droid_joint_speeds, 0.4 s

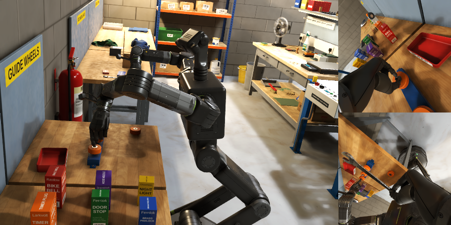R joints 59 100 -46 105 -30 86 -82, 337 -332 225, -1 100 0, 0 0 -100, 0, tips 16 39 123, 17 49 125, 6 45 63, -10 43 56, -22 42 51. L joints 124 19 -123 99 95 -96 151, 488 164 84, 0 0 -100, -17 -99 0, 5, tips 15 -33 124, 16 -61 126, 7 -45 63, -10 -43 56, -22 -42 51. Torso joints 215. Base. Camera 372 1543 782, -12 -92 -36, -99 10 10

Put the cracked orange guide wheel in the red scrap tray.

[0.00, 0.00, 0.00, 0.00, 0.00, 0.00, 0.00, 1.00, 0.000, 0.000, 0.000, 0.000, 0.000, 0.000, 0.000, 0.000, 0.000, 0.000, 0.000, 0.000, 0.000, 0.000, 0.000, -0.02, -0.23, 0.13, -0.18, 0.12, -0.11, 0.03, 0.64, 0.000, 0.056, 0.003, -0.001, -0.056, 0.000, 0.000, 0.008, 0.017, 0.000, 0.003, 0.014, 0.000, 0.007, 0.013, 0.000, 0.000, 0.000, 0.000]
